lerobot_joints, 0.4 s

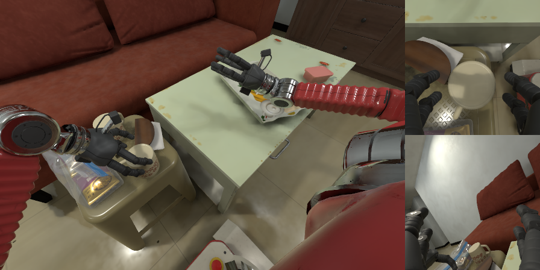R joints -25 68 34 117 41 37 152, 570 -409 677, 81 49 31, 58 -61 -54, 126, tips 18 -74 147, 18 74 147, -18 74 147, -18 -74 147. L joints 79 12 -49 105 64 -95 67, 565 -73 523, -2 -50 -86, -100 4 0, 96, tips 18 55 147, 18 -57 147, -18 -57 147, -18 57 147. Torso joints 31. Camera 254 -51 927, 45 -42 -79, -68 -73 0
{"right_j1.pos": -25.0, "right_j2.pos": 67.9, "right_j3.pos": 33.7, "right_j4.pos": 117.5, "right_j5.pos": 40.5, "right_j6.pos": 37.4, "right_j7.pos": 152.0, "right_grip.pos": 100, "right_thumb_x.pos": 18.4, "right_thumb_y.pos": -73.8, "right_thumb_z.pos": 146.7, "right_index_x.pos": 18.4, "right_index_y.pos": 73.6, "right_index_z.pos": 146.7, "right_middle_x.pos": -18.4, "right_middle_y.pos": 73.6, "right_middle_z.pos": 146.7, "right_ring_x.pos": -18.4, "right_ring_y.pos": -73.6, "right_ring_z.pos": 146.7, "left_j1.pos": 79.4, "left_j2.pos": 12.4, "left_j3.pos": -48.8, "left_j4.pos": 104.5, "left_j5.pos": 64.4, "left_j6.pos": -94.8, "left_j7.pos": 67.0, "left_grip.pos": 76, "left_thumb_x.pos": 18.4, "left_thumb_y.pos": 55.0, "left_thumb_z.pos": 146.6, "left_index_x.pos": 18.4, "left_index_y.pos": -56.9, "left_index_z.pos": 146.9, "left_middle_x.pos": -18.4, "left_middle_y.pos": -56.9, "left_middle_z.pos": 146.9, "left_ring_x.pos": -18.4, "left_ring_y.pos": 56.8, "left_ring_z.pos": 146.9, "t1.pos": 30.6}

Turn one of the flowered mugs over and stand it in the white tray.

{"right_j1.pos": -25.0, "right_j2.pos": 67.9, "right_j3.pos": 33.6, "right_j4.pos": 117.4, "right_j5.pos": 40.5, "right_j6.pos": 37.5, "right_j7.pos": 152.0, "right_grip.pos": 100, "right_thumb_x.pos": 18.4, "right_thumb_y.pos": -73.8, "right_thumb_z.pos": 146.7, "right_index_x.pos": 18.4, "right_index_y.pos": 73.6, "right_index_z.pos": 146.7, "right_middle_x.pos": -18.4, "right_middle_y.pos": 73.6, "right_middle_z.pos": 146.7, "right_ring_x.pos": -18.4, "right_ring_y.pos": -73.6, "right_ring_z.pos": 146.7, "left_j1.pos": 76.5, "left_j2.pos": 12.4, "left_j3.pos": -50.9, "left_j4.pos": 102.4, "left_j5.pos": 61.2, "left_j6.pos": -91.3, "left_j7.pos": 64.2, "left_grip.pos": 73, "left_thumb_x.pos": 18.4, "left_thumb_y.pos": 54.9, "left_thumb_z.pos": 146.6, "left_index_x.pos": 18.4, "left_index_y.pos": -55.0, "left_index_z.pos": 145.9, "left_middle_x.pos": -18.4, "left_middle_y.pos": -55.0, "left_middle_z.pos": 145.9, "left_ring_x.pos": -18.4, "left_ring_y.pos": 55.0, "left_ring_z.pos": 145.9, "t1.pos": 30.7}
